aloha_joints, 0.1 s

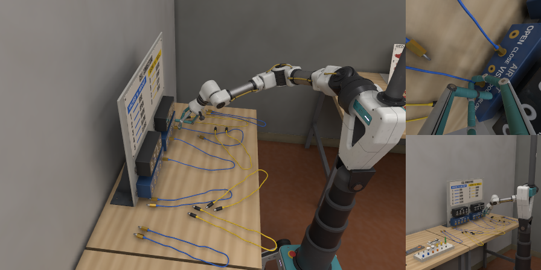R joints 42 64 -56 91 48 -53 43, 678 -522 48, 54 -10 -84, 82 -16 54, 24, tips 0 41 169, 7 -3 197, -7 -3 197. Torso joints 450. Base. Camera 672 849 1052, -7 -79 -61, -100 6 3
[0.731, 1.123, -0.986, 1.587, 0.842, -0.918, 0.742, 0.14, 0.000, 0.041, 0.169, 0.007, -0.003, 0.197, -0.007, -0.003, 0.197, 0.450, 0.000, 0.000, 0.000]

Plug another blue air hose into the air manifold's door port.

[0.699, 1.113, -0.975, 1.572, 0.750, -0.842, 0.790, 0.25, 0.000, 0.041, 0.170, -0.022, -0.001, 0.186, 0.022, -0.001, 0.186, 0.450, 0.000, 0.000, 0.000]
